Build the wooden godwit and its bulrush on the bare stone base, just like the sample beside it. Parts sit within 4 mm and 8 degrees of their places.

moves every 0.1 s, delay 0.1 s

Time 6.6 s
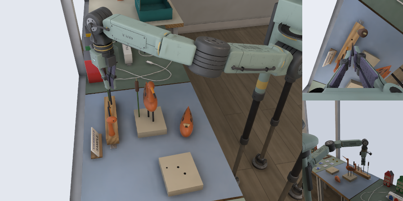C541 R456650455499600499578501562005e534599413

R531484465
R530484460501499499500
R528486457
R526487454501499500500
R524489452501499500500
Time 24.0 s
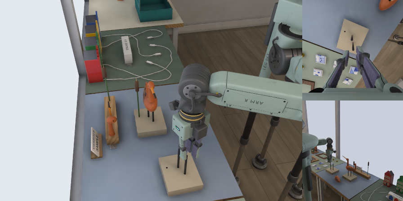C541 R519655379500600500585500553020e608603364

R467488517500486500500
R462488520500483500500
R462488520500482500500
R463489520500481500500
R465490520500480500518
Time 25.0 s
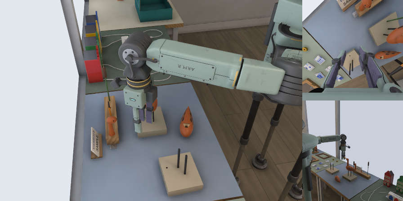C541 R485644400500600500538500593038e572593377

R470504524500481500500
R471512526500481501500
R470518528499481501500
R470520526499482501500
R472517523500485501500
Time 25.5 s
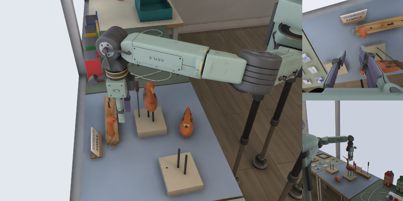C541 R469648414501600500503500600038e555594388

R476513519500489501500
R484509512500493500500
R491506505
R497504501500499501500
hold
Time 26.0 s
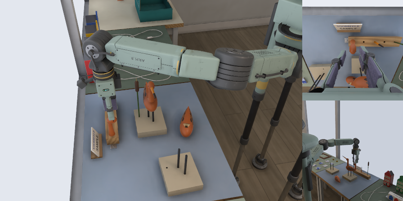C541 R459655423501600500485500599038e545598397

hold
R500500500
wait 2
R499505501
R499511501499501500500
R500516501
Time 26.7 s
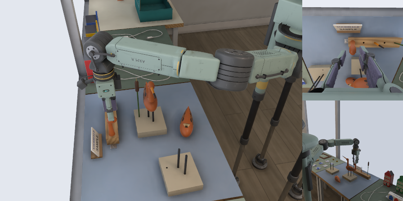C541 R459656423500600500484500599038e545598396

R500518500
R500516500
R500512500
R500507500
R500504499
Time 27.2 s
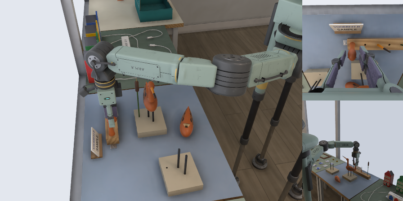C541 R459664423500600499485501599038e545602396

hold
hold
R500500501500500500462
hold
hold
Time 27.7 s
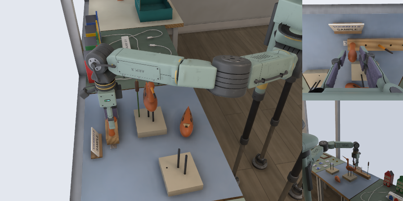C541 R459665423500600499485501599038e545602395

hold
hold
hold
hold
hold
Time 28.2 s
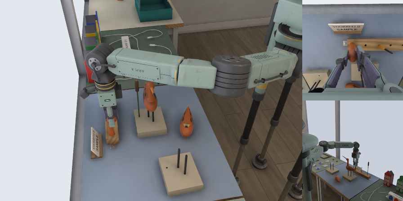C541 R459665423500600499485501599022e545602395

hold
hold
R500496500
R500493500
R500490500
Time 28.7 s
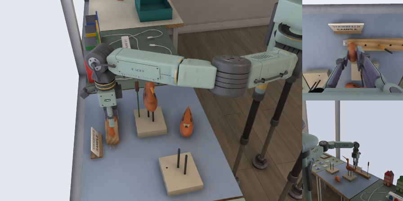C541 R459664423500600499485501599021e545602395

R500488500
R500484500
R501482499
R504485494500503500500
R509488488500507500500
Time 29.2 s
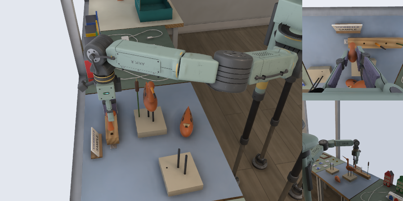C541 R459657423500600499485501599021e545599396

R515488481500511500500
R520486475501515500500
R523487473501518499500
R523490475500519499500
R523492478500519500500
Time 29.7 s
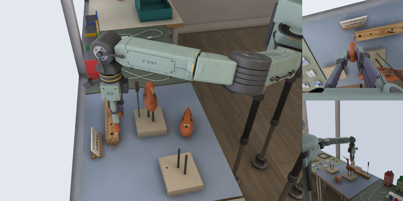C541 R467650412499600500508500600021e554596388

R523493480501519500500
R524494481501519499500
R524495484500518499500
R525496486500518499500
R525497488500519499500
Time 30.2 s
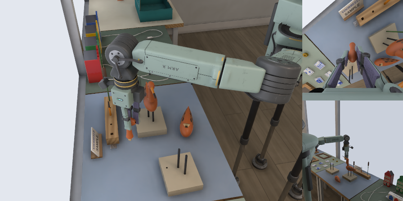C541 R479646401499600500542500591021e567594379

R525498491500519500500
R526499493500519500500
R527500497501518499500
R527502501501518499500
R526503505500518499500
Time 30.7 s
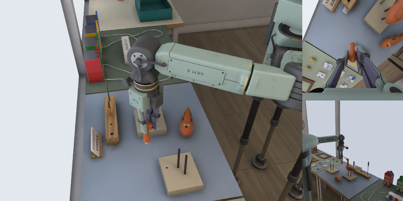C541 R493646396500600500571500571021e580595372

R526503508500519499500
R524504512500519499500
R523506515500519500500
R522506518500518500500
R521506520501518499500
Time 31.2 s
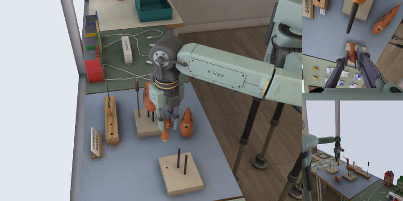C541 R506648400500600500591500542021e590597368

R520506523501519499500
R518507525500519500500
R518508528500519500500
R517507529500518500500
R515508530500517499500
